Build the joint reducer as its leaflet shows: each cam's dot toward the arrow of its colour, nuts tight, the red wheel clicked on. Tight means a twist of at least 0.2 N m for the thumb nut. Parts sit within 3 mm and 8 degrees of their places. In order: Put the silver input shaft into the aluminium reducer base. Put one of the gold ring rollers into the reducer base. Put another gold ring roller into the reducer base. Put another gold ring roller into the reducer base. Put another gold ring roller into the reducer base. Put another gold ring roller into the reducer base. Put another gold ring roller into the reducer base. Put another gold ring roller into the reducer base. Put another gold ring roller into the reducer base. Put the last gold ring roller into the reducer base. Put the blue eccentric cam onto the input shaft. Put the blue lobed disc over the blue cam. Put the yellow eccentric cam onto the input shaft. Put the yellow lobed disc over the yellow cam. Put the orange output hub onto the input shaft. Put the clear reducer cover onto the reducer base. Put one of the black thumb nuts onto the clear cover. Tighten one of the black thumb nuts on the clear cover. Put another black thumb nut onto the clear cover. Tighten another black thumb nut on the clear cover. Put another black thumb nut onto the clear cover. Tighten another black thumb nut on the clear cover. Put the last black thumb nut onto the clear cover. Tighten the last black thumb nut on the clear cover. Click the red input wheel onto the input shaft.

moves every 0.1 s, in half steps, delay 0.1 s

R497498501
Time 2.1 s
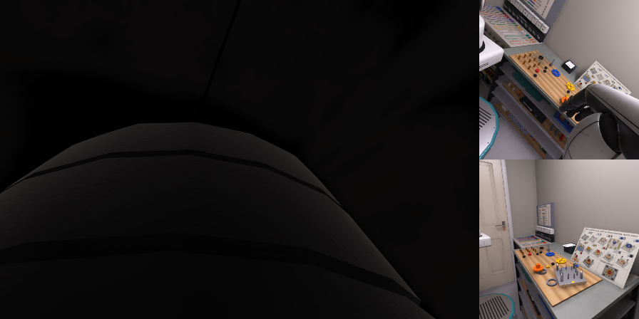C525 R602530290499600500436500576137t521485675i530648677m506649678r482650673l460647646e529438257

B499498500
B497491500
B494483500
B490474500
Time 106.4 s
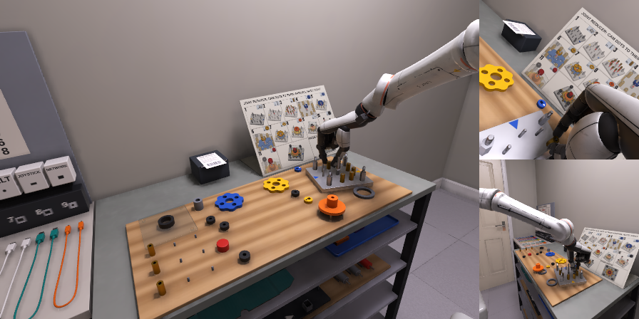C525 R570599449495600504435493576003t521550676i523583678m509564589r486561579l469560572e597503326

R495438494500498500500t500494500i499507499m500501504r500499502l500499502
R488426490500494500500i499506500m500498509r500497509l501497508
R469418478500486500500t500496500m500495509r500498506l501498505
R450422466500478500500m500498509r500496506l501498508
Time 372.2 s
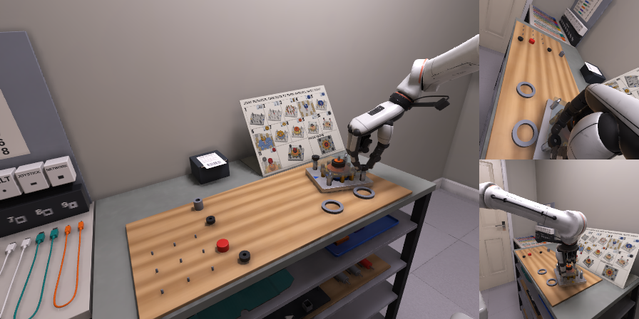C525 R588593425498600498400498508007t516547677i527587678m510563598r486559587l469557579e604505330

Rt504498500i497502500
Rt503496500i499505500
Rt501496500
Rt495498500i505503500
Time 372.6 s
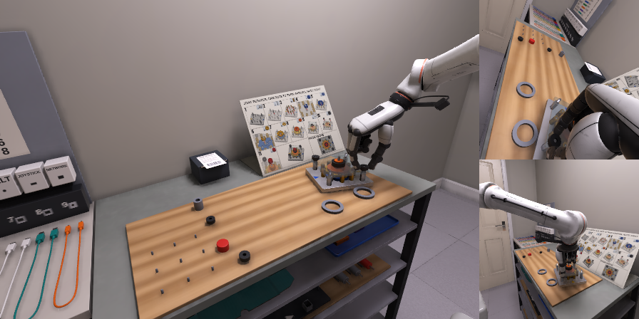C525 R588593425498600498400498508012t521543677i523590678m510563598r486559587l469557579e604505330

Rt488502500i512498500
Rt484507500i516493500
Rt486509499i513492499
Rt494509499i505492499
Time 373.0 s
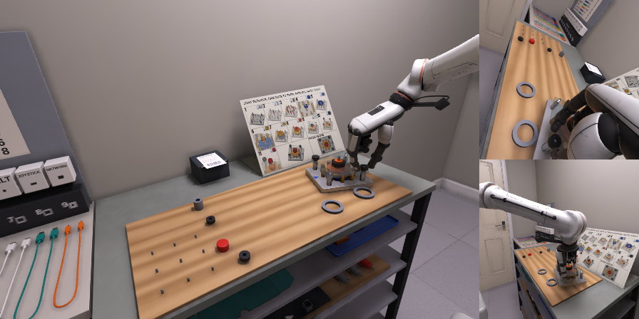C525 R588593425498600498400498508009t507546677i538588678m510563598r486559587l469557579e604505330

Rt503509499i498491499
Rt507509499i494490498
Rt508506500i495493499
hold
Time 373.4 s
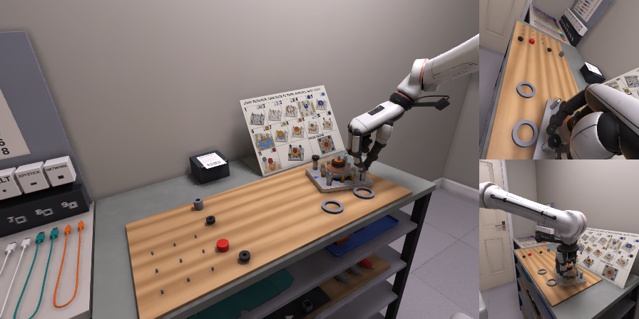C525 R589593425498600498400498508000t505553676i538580678m510563598r486559587l469557579e604505330

Rt508505500i497495498
Rt507505500i497495498
hold
Rt507505499i496495498
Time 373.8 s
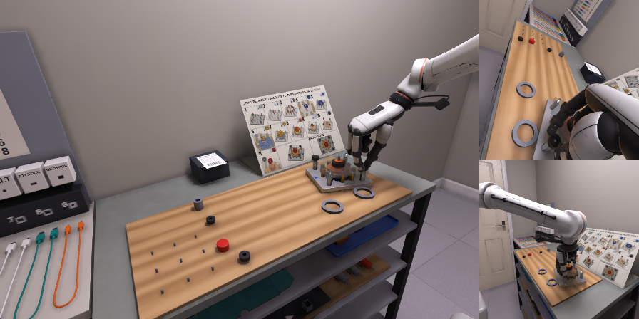C525 R589593425498600498400498508000t507552677i536581678m510563598r486559587l469557579e604505330

Rt508505499
Ri497495498
Ri497495498
Rt505507498i498494497
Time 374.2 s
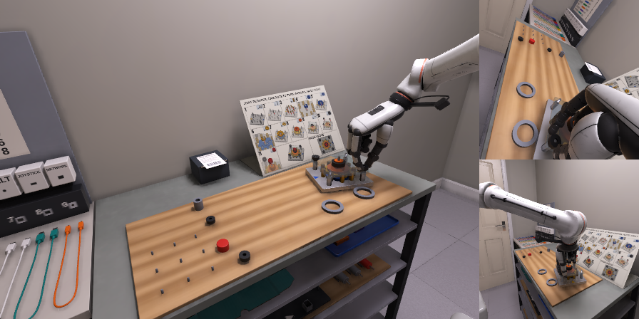C525 R588593425498600498400498508001t508551677i534583678m510563598r486559587l469557579e604505330

Rt502503499i500498498
Rt499498500i503502500
Rt498496500i503504500
Rt501494500i499505500
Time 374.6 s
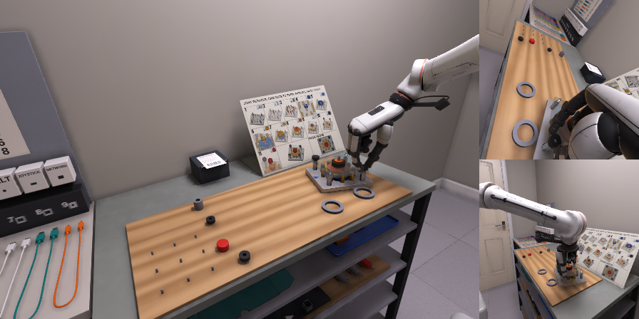C525 R589593425498600498400498508003t507549677i536584678m510563598r486559587l469557579e604505330

Rt507494500i494506500
Rt512494500i489506500
Rt512496500i488504500
Rt498500500i500499500m500500501
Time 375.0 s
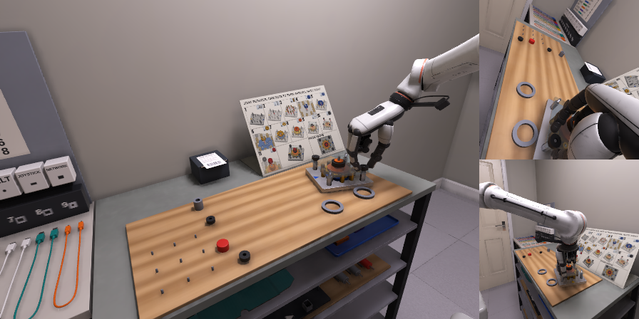C525 R588593425498600498400498508014t516542677i528592678m510563598r486559587l469557579e604505330

Rt502499500i497500500m499499506r500498504l500500502
Rt503499500i497500500m499499507r500497505l501498505
Rt506497500i495503501r500498505
R497500497501500498500t503497500r500500503l501499504
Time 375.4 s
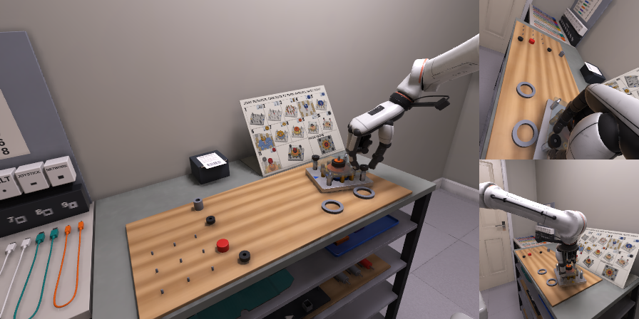C525 R588593425498600498400498508015t520541677i523592678m509562604r486557591l469556582e604505330

R494500498504500495500i499501500
hold
Ri499501500
hold
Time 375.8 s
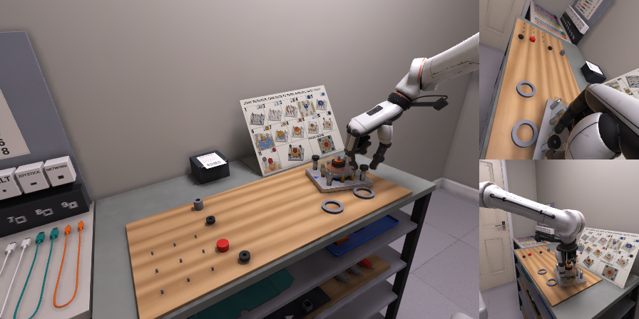C525 R588593425500600500400500508018t521539677i522593678m509562605r486557594l470556585e603504329

Ri499502500
Rt500502500i499499500
Rt500506500i500496500
hold
Rt500505500i500495500
Rt500499500i500494500
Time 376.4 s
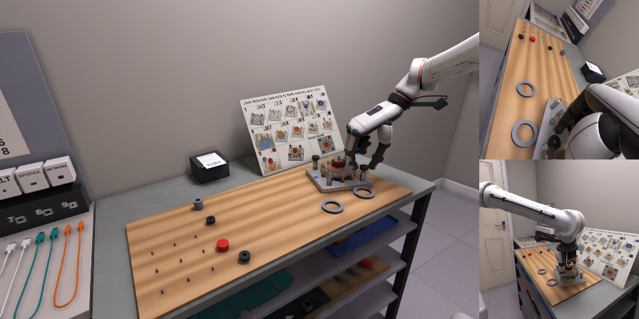C525 R588593425500600500400500508013t522542677i522591678m509562605r486557594l470556585e604504329

Ri500494500
R499502497i501494500
Ri501493500
R501502498t500508498i501493498m500500499l500500499
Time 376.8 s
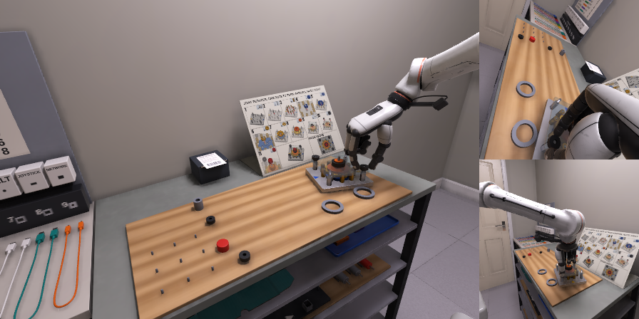C525 R588593425499600500400499508012t521541677i522586679m509562605r486557594l470556585e603504329

Rt501516496i502487495m500500496r500500496l500500496
Rt502523493i503481492m500499495l501501496
R501502498501510498500t502522494m500500495r500500496l501501496
R501500498501524498500m500500496r500500496l501501496
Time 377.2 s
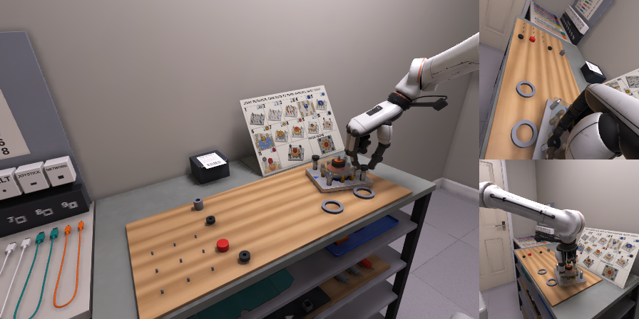C525 R588593425500600500401500511009t521543676i522584678m509562601r486557590l470557581e603504328

R501500498500532500500t503521494m500500496r500500496
R503500499500534500500m500500496r500501496l501501497
R503500499500534500500t505521494m500500496r500501496l500501497
R501500498503532499500t506521494m500500496r500501496l500501497
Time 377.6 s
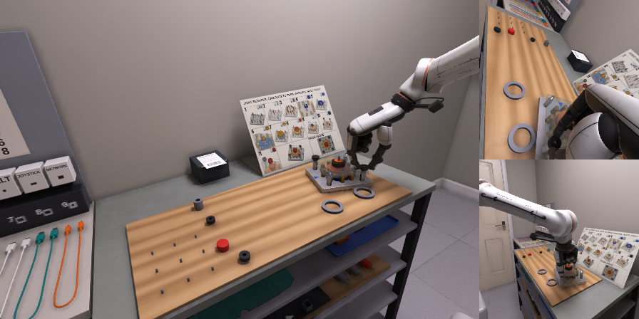C525 R588593425499600499406500534009t518543676i522584678m509563596r486558585l470558576e602501321

R501500498503522499500m500500496r499501496l500501497
Rm500500496l500501497
Rt508521494m500500496r499502498
hold
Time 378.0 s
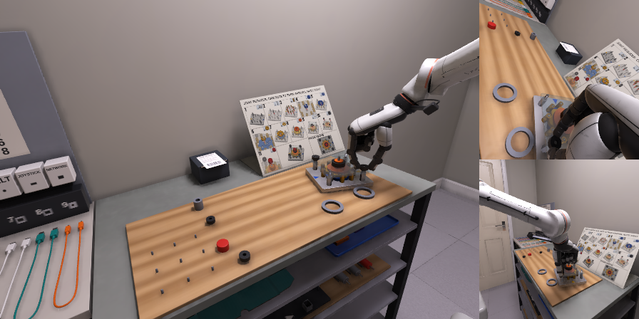C525 R588593425500600499410500543009t518543676i523584678m509563591r486559581l469559573e602500318

Rt508523493i503480493m500501498r500502499
R502500501500510500500t509534488i505470487r500502499
R500500500500524500500t509537486i506467485
R500500500501530498500t509537486
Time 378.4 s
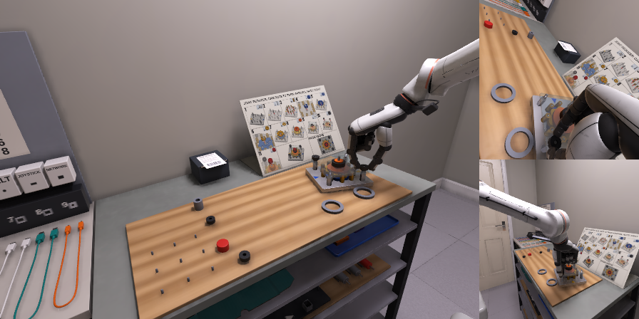C525 R588593425499600499414500550009t519544676i522583677m509564589r486561580l469559572e601499316

R500500500501532498500t510537486i506467486
R500500500503532499500
R501500498503530499500
R501500498503520499500
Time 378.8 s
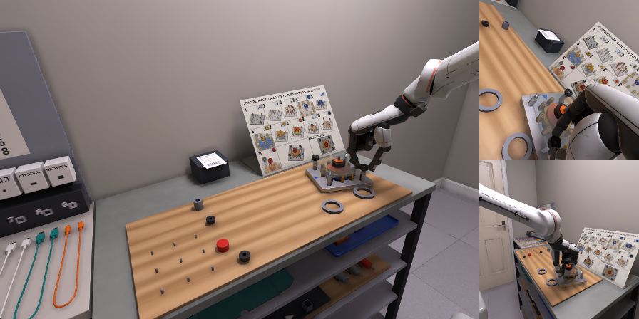C525 R588593425500600499427500569008t517544676i525583678m509564589r486561580l469559572e600497309

Rt513537486
R501500498500502500500
Rt515537486
R500500500501502498500
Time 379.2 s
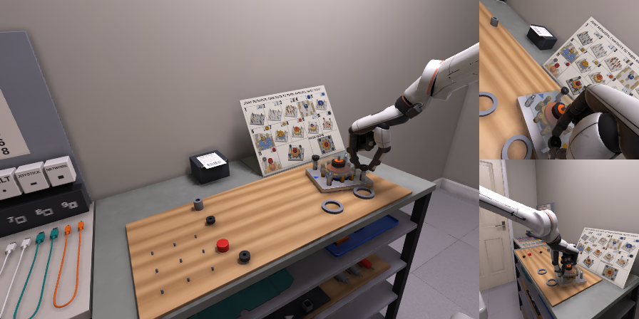C525 R588593425499600500430500571008t517544676i525583678m509564589r486561580l469559572e599497308

R500500500501510498500
R498500499500522500500
R498500499500528500500t515538485
R498500499501528498500
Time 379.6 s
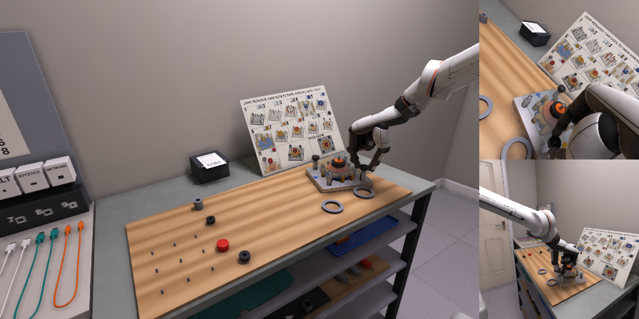C525 R588593425499600500440500580008t518544676i525583678m509564589r486561580l469559572e599497305

R498500499501518498500
hold
R498500499500504500500
Rt517538485
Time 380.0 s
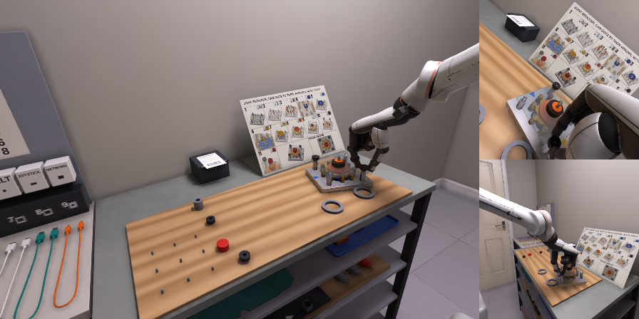C525 R588593425500600500446500584008t518544676i525583678m509564589r486561580l469559572e598496303

hold
Rt515533489i503472488
Rt506514497i500488496
Rt499500500i499500500
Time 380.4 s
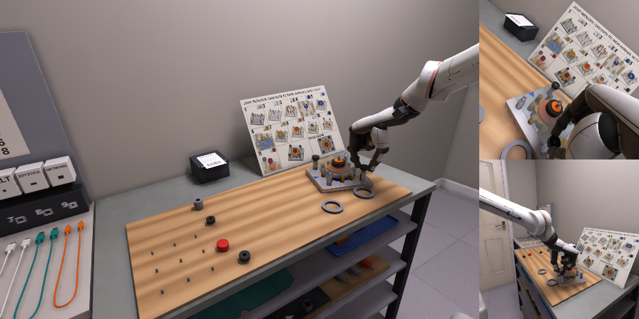C525 R588593425500600500446500584008t520544676i529583678m509564589r486561580l469559572e598496303

Rt498499500i497501500
Rt500499500i499502500
Rt501499500i499502500
Rt502497500i499506500m500500501r500500501l500500501
Rt503494499i497512500m500499507r500498506l500499502
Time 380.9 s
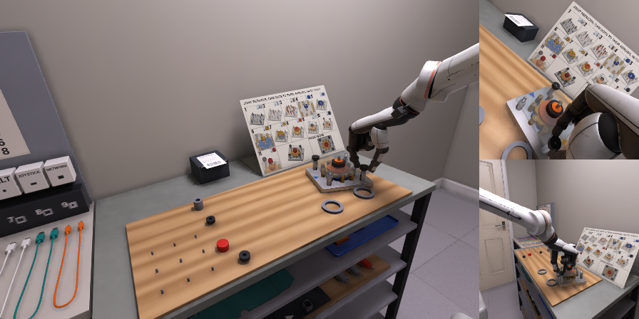C525 R588593425500600500447500585013t517540677i525585678m509564589r486561580l469559572e598496303

Rt504495500i497513500m500497510r500498505l501497508
Rt502499500i496512500m500498511r500497509l501498505
R501500498i496508500m500498506r500498507l501497505
Rm500500503r500499507l501498504
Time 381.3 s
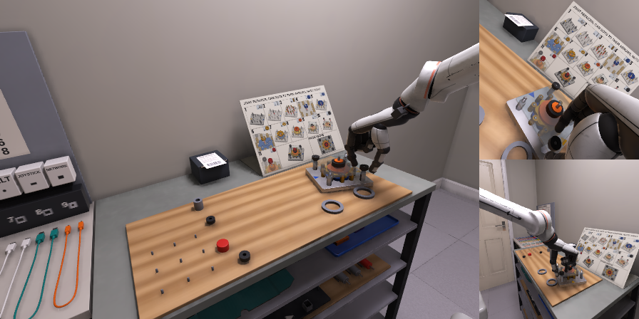C525 R588593425500600500447500585022t521536677i522598678m509561600r486558588l469556579e598496303

Rt500501500i498502500m500500503r500500503
Ri499500500r500500503
R500500500i499498500m499501503l500501502
Ri499497501
